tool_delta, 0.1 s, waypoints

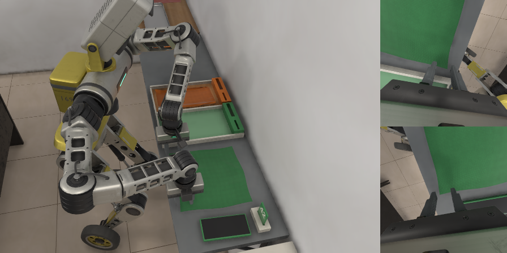R 36 955 553, 4 100 1, 98 -4 21, 34. L -7 956 763, 4 100 1, -98 4 -21, 34. Base. Camera 1845, 4 73 68, 100 -6 0

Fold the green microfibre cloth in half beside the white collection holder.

R500497530499500501500 L500501530500500499500 B500500500
